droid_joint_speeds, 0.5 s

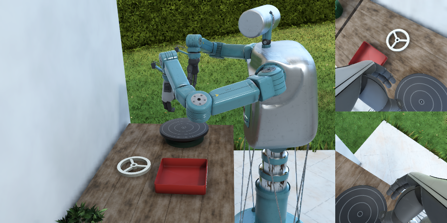R joints 87 45 -62 117 -85 107 -8, 427 -150 253, 11 66 -75, -13 -73 -67, 39, tips 15 19 124, 23 74 125, 6 74 125. L joints 83 32 -55 100 85 -114 144, 475 119 253, -12 -66 -74, -12 -73 67, 39, tips 15 -20 124, 24 -74 125, 6 -74 125. Torso joints 311. Base. Camera 208 1507 800, 19 -90 -38, -98 -18 -6

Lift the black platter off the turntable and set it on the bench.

[0.04, 0.02, 0.06, 0.10, 0.03, 0.03, 0.08, 0.58, 0.000, 0.000, 0.000, 0.000, 0.000, 0.000, 0.000, 0.000, 0.000, 0.08, 0.04, 0.00, 0.12, 0.06, 0.00, 0.09, 0.59, 0.000, 0.000, 0.000, 0.000, 0.000, 0.000, 0.000, 0.000, 0.000, -0.088, 0.000, 0.000, 0.000]
